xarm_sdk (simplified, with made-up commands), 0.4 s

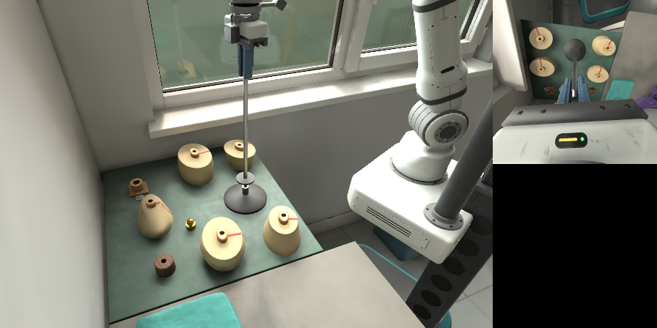R 399 394 426, 0 0 -100, -99 16 0, 12. Base. Camera -159 886 721, 59 -53 -61, -66 -75 0
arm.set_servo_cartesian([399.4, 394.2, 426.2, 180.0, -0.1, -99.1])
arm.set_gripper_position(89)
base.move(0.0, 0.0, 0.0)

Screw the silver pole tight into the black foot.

arm.set_servo_cartesian([400.2, 393.6, 426.0, 180.0, 0.0, -119.9])
arm.set_gripper_position(174)
base.move(-0.2, 0.0, 0.0)
